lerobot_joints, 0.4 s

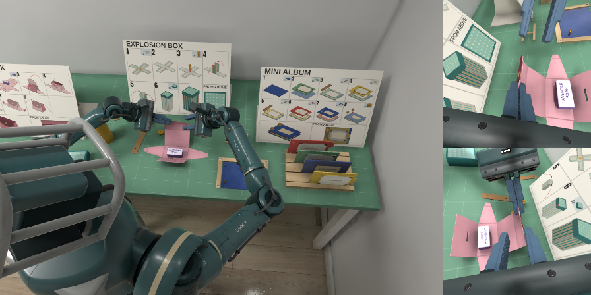R joints 65 22 -66 77 -78 60 -79, 534 44 145, 1 79 -61, 88 29 38, 26. L joints 33 42 -36 105 -112 56 -47, 532 131 108, 47 -63 -62, -88 -28 -38, 0. Torso joints 383. Base. Camera -4 -377 1056, 46 24 -85, 43 -90 -3
{"right_j1.pos": 65.1, "right_j2.pos": 22.3, "right_j3.pos": -65.9, "right_j4.pos": 76.8, "right_j5.pos": -78.2, "right_j6.pos": 59.7, "right_j7.pos": -78.9, "right_grip.pos": 24, "left_j1.pos": 33.0, "left_j2.pos": 42.1, "left_j3.pos": -35.7, "left_j4.pos": 104.7, "left_j5.pos": -111.8, "left_j6.pos": 55.7, "left_j7.pos": -47.2, "left_grip.pos": 0, "t1.pos": 383.2, "forward.pos": 0.0, "left.pos": 0.0, "turn_left.pos": 0.0}

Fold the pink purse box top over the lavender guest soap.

{"right_j1.pos": 66.1, "right_j2.pos": 18.5, "right_j3.pos": -67.7, "right_j4.pos": 77.2, "right_j5.pos": -81.1, "right_j6.pos": 57.3, "right_j7.pos": -74.6, "right_grip.pos": 24, "left_j1.pos": 33.1, "left_j2.pos": 42.1, "left_j3.pos": -35.8, "left_j4.pos": 104.7, "left_j5.pos": -111.9, "left_j6.pos": 55.8, "left_j7.pos": -47.2, "left_grip.pos": 0, "t1.pos": 383.2, "forward.pos": 0.1, "left.pos": -0.1, "turn_left.pos": 0.0}
